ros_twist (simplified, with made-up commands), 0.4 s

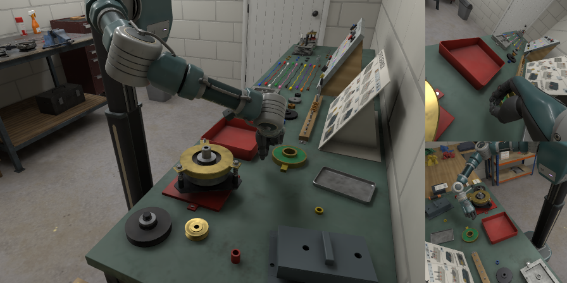R 541 -135 65, -2 5 -100, -15 99 6, 5, tips 14 36 124, 24 55 126, 7 56 126, -10 43 56, -22 42 51. Base. Camera 713 -848 534, -37 78 -51, 91 42 -2

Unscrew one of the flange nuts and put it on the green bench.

twist: {linear: {x: 0.004, y: 0.002, z: -0.095}, angular: {x: 0.00, y: -0.01, z: -0.34}}
gripper: {position: 0.000}
thumb: {thumb_x: 0.001, thumb_y: -0.004, thumb_z: 0.002}
index: {index_x: 0.000, index_y: 0.000, index_z: 0.000}
middle: {middle_x: -0.001, middle_y: 0.003, middle_z: 0.000}
ring: {ring_x: 0.000, ring_y: 0.000, ring_z: 0.000}
little: {little_x: 0.000, little_y: 0.000, little_z: 0.000}
cmd_vel: {linear: {x: 0.000, y: 0.000}, angular: {z: 0.000}}
